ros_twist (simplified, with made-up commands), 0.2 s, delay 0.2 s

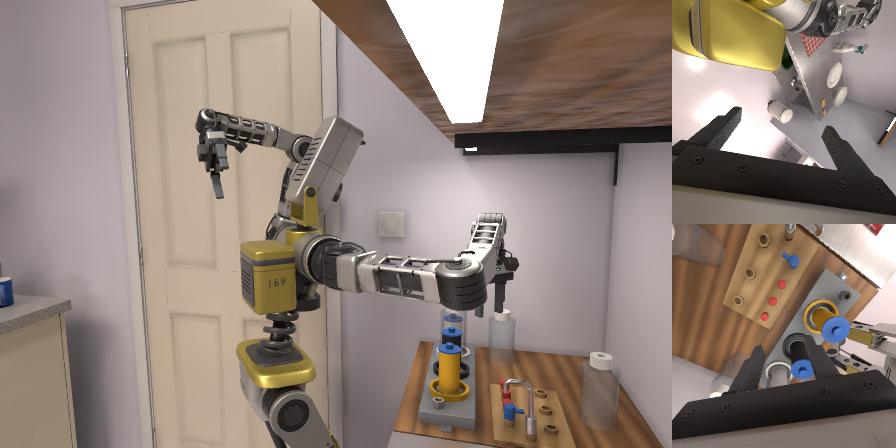R 393 -333 232, 0 0 -100, -100 -4 0, 54. L -171 33 558, 2 -64 -76, -1 -77 64, 110. Base. Camera -388 -1147 586, 41 90 -12, 91 -42 -2

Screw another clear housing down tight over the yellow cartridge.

right_twist: {linear: {x: 0.163, y: 0.123, z: -0.008}, angular: {x: 0.00, y: 0.00, z: 0.88}}
right_gripper: {position: 0.064}
left_twist: {linear: {x: 0.000, y: 0.000, z: 0.000}, angular: {x: 0.00, y: 0.00, z: 0.00}}
left_gripper: {position: 0.110}
cmd_vel: {linear: {x: 0.000, y: 0.000}, angular: {z: 0.00}}
